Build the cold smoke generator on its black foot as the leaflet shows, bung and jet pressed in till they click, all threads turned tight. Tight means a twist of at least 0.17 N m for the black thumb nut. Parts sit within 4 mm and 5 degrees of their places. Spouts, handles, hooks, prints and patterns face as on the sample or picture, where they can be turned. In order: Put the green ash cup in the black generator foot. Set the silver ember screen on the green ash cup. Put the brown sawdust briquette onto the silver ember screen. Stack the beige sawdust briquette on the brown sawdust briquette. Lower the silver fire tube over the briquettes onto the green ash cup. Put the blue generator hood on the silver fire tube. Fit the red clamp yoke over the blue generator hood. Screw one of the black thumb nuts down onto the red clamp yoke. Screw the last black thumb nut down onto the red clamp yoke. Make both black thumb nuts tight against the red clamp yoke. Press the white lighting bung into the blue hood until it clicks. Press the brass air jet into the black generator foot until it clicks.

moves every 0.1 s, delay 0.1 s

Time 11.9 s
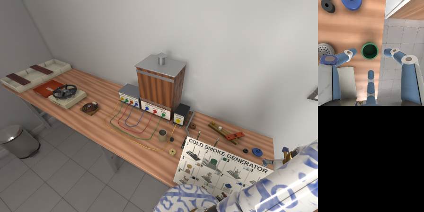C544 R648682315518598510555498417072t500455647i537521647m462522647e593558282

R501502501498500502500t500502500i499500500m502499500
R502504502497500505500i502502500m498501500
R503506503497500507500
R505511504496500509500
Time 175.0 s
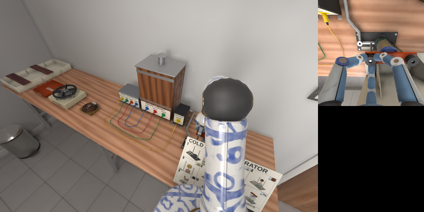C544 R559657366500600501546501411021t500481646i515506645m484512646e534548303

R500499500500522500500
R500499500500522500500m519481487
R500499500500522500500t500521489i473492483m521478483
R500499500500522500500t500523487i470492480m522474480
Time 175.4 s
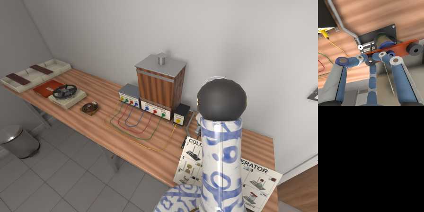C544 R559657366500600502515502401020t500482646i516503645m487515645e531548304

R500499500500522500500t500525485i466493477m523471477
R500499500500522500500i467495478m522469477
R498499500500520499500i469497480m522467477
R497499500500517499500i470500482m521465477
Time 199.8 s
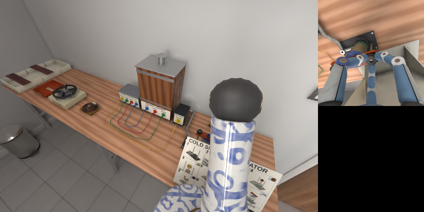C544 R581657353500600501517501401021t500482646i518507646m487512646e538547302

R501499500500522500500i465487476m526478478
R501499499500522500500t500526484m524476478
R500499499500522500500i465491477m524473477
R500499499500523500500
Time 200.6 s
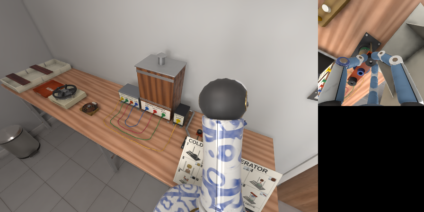C544 R581658353501600501458501409019t500483646i515500644m490517645e533549305

R497499501500504500500t501526485i467502481m518462476
Rt501526485i467503481m517461475
hold
Rt501520489i474501486m519469479
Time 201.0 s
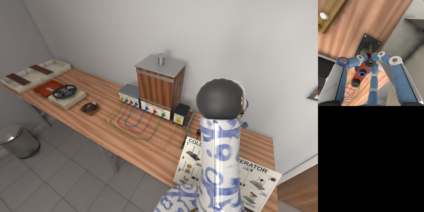C544 R581658353501600500450501413019t500482646i514502644m491517645e532549305

Rt500507497i492499497m507492496
Rt500499500i501500500m500501500
Rt500499500m498500500
Rt500498499i500501499m497500500
Rt500498499i500502499m497500500
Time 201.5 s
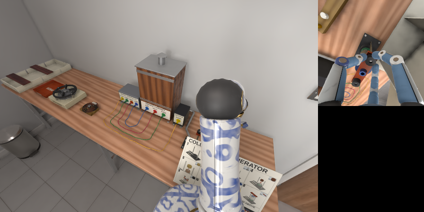C544 R581657353501600500450501414024t500480646i518501645m490519645e533549305

Rt500495500i503506500m493501501
Rt500494501i506508501m491498501
Ri506509501m491496501
Ri503509502m493495501
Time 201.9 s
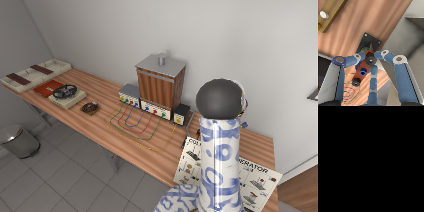C544 R581657353501600500450501413033t500475646i523507645m483518646e533549305

Ri500505501
hold
Rm499499500
Ri499500500
hold
R500499500500497500500m500499500
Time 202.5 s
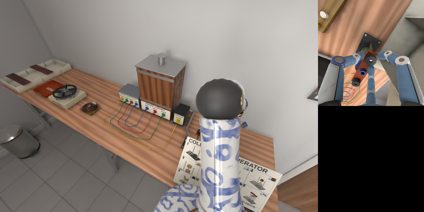C544 R581657353501600500450501413038t500473647i523513646m477514646e533549305

R500499500500483500500t500501500i499500500
R500500500500468500500
R501500499500461500500
R500500500501460500500
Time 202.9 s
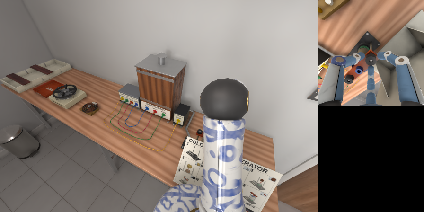C544 R581657353501600500480500402036t500474647i523513646m477513646e534548304

R500500500501460500500
R500499500500463500500
R500499500500477500500
R500500500500491500500
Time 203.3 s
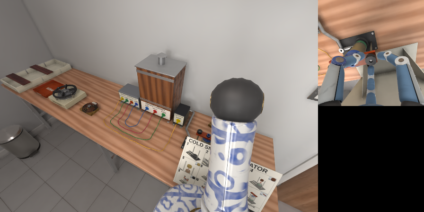C544 R581657353501600501536501407036t500474647i523513646m477513646e539546301

hold
Rt500503500i498499500m502499500
R500499500t500505500i496498500m504498500
hold
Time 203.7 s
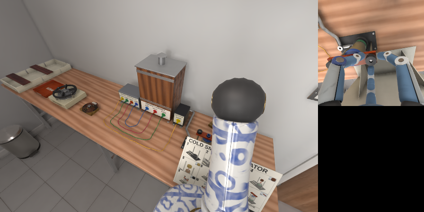C544 R581657353501600501538501407034t500476647i522513646m478512646e539546301

Rt500505500i496498500m504498500
Rt500505500i496497500m504498500
Rt500501500i496497500m504498500
Rt500499500i498499500m504498500
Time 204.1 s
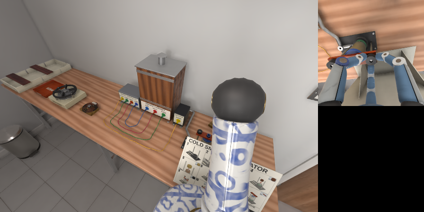C544 R581657353501600501538501407025t500479647i518510647m483510647e539546301

Rt500507497i493496497m507496497
Rt500518491i481489488m519489488
Rt500527485i470483478m529483478
R500500500500502500500t500528484i468482476m531482476
R500499500500507500500
R500499500500514500500
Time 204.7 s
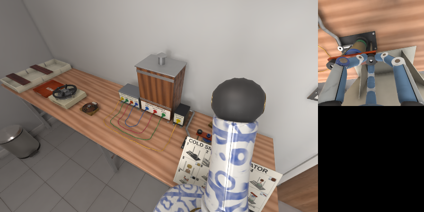C544 R581657353501600501537501407021t500482646i516509646m485509646e539546301

R501499499500519500500t500526485m529481477
R501499499500521500500m528479477
R501499500500522500500
R502499500500522500500i465487476m524477478
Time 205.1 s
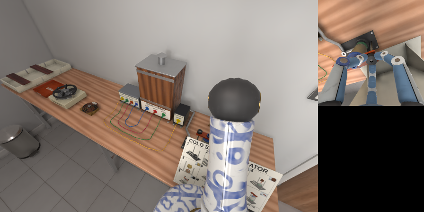C544 R581657353500600501513501401021t500482646i519506646m488512645e538547302

R502499499500523500500i463489476m522475479
R501499499500523500500i464491476m522473478
R500499499500522500500i465493477m522471477
R500499499499522500500i465496478m521469477
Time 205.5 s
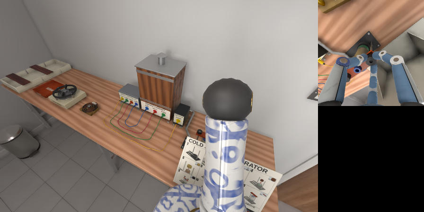C544 R581657353501600501480501402020t500482646i518502645m489516645e535548303

R500499499499521500500t501526485i464498478m520467477
R499499500500517500500t501526484i465500479m519464476
R497498501500510500500t501526484i467502481m519463476
Rt501527484i468503482m518462476
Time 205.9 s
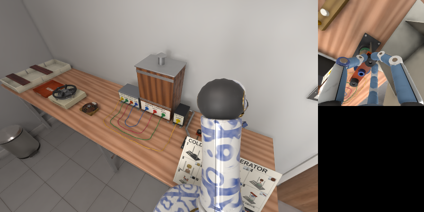C544 R581658353501600501453501412019t500482646i515500644m491517645e533549305

Rt501526484m517461475
Rt501526484i468504482m517460475
Rt501520489i475501487m519468479
Rt500507497i492499497m507492496
Rt500499500i501500500m500501500
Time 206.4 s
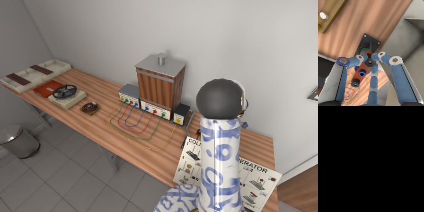C544 R581657353501600500450501413020t500482646i515501644m491517645e532549305

Rt500499500m499501500
R498499501t500499499i500501499m497500500
R499500500500500500500t500498499i499502499m497500500
R499500500t500495500i503505500m493500501
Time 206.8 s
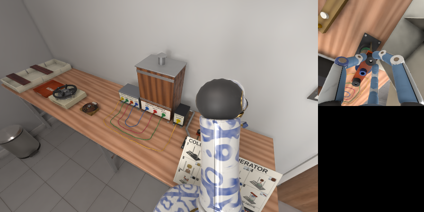C544 R581657353501600500450501413025t500480646i519501645m489519645e532549305

Rt500493500i505508501m490498501
Rt500495500i507509501m491496501
Rt500498501i503509502m493496501
Ri501505501
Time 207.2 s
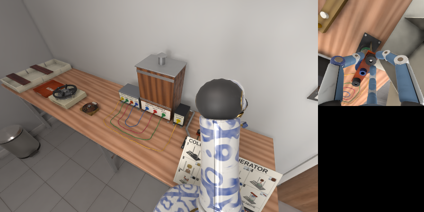C544 R581657353501600500450501413037t500473646i524511646m479516646e532549305

Rm498498501
Ri499500500m499499500
Ri499500500m499499500
hold
R500500500500497500500t500501500i499500500m500499500
R500500500500483500500
